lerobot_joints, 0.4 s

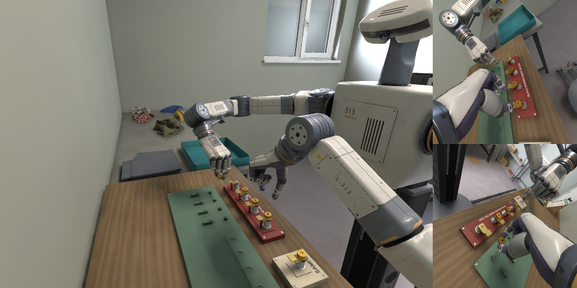R joints 78 53 -78 93 120 -81 -75, 492 -200 90, 0 4 -100, -38 92 4, 6, tips 15 31 124, 16 61 125, 7 44 65, -9 40 58, -21 40 52. L joints 59 27 -50 119 74 -86 0, 429 -2 132, 0 0 -100, -23 97 0, 18, tips 15 -23 124, 16 -70 126, 6 -43 74, -10 -40 66, -22 -39 60. Torso joints 658. Base. Camera 740 439 457, -32 -88 -35, -94 34 0
{"right_j1.pos": 78.0, "right_j2.pos": 53.1, "right_j3.pos": -77.6, "right_j4.pos": 93.4, "right_j5.pos": 120.3, "right_j6.pos": -81.4, "right_j7.pos": -75.0, "right_grip.pos": 6, "right_thumb_x.pos": 14.8, "right_thumb_y.pos": 31.3, "right_thumb_z.pos": 124.1, "right_index_x.pos": 15.5, "right_index_y.pos": 60.9, "right_index_z.pos": 125.2, "right_middle_x.pos": 6.8, "right_middle_y.pos": 43.9, "right_middle_z.pos": 65.1, "right_ring_x.pos": -9.5, "right_ring_y.pos": 40.5, "right_ring_z.pos": 57.8, "right_little_x.pos": -21.0, "right_little_y.pos": 40.1, "right_little_z.pos": 52.2, "left_j1.pos": 58.7, "left_j2.pos": 26.8, "left_j3.pos": -50.4, "left_j4.pos": 118.8, "left_j5.pos": 73.7, "left_j6.pos": -85.9, "left_j7.pos": 0.4, "left_grip.pos": 19, "left_thumb_x.pos": 15.0, "left_thumb_y.pos": -23.4, "left_thumb_z.pos": 124.2, "left_index_x.pos": 15.6, "left_index_y.pos": -69.5, "left_index_z.pos": 125.5, "left_middle_x.pos": 6.3, "left_middle_y.pos": -43.4, "left_middle_z.pos": 74.0, "left_ring_x.pos": -9.8, "left_ring_y.pos": -39.9, "left_ring_z.pos": 66.4, "left_little_x.pos": -21.5, "left_little_y.pos": -39.3, "left_little_z.pos": 59.6, "t1.pos": 657.7, "forward.pos": 0.0, "left.pos": 0.0, "turn_left.pos": 0.0}

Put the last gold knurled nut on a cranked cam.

{"right_j1.pos": 75.1, "right_j2.pos": 59.1, "right_j3.pos": -77.1, "right_j4.pos": 105.1, "right_j5.pos": 120.4, "right_j6.pos": -80.6, "right_j7.pos": -75.2, "right_grip.pos": 0, "right_thumb_x.pos": 16.1, "right_thumb_y.pos": 40.7, "right_thumb_z.pos": 121.7, "right_index_x.pos": 16.6, "right_index_y.pos": 53.1, "right_index_z.pos": 122.5, "right_middle_x.pos": 6.7, "right_middle_y.pos": 44.4, "right_middle_z.pos": 63.1, "right_ring_x.pos": -10.5, "right_ring_y.pos": 40.8, "right_ring_z.pos": 57.3, "right_little_x.pos": -21.1, "right_little_y.pos": 41.1, "right_little_z.pos": 51.2, "left_j1.pos": 58.8, "left_j2.pos": 26.8, "left_j3.pos": -50.3, "left_j4.pos": 118.7, "left_j5.pos": 73.8, "left_j6.pos": -85.9, "left_j7.pos": 0.3, "left_grip.pos": 19, "left_thumb_x.pos": 15.6, "left_thumb_y.pos": -22.9, "left_thumb_z.pos": 124.7, "left_index_x.pos": 15.5, "left_index_y.pos": -69.4, "left_index_z.pos": 125.5, "left_middle_x.pos": 6.6, "left_middle_y.pos": -43.6, "left_middle_z.pos": 73.5, "left_ring_x.pos": -9.9, "left_ring_y.pos": -39.8, "left_ring_z.pos": 66.4, "left_little_x.pos": -21.4, "left_little_y.pos": -39.4, "left_little_z.pos": 59.6, "t1.pos": 657.5, "forward.pos": 0.0, "left.pos": 0.0, "turn_left.pos": 0.0}
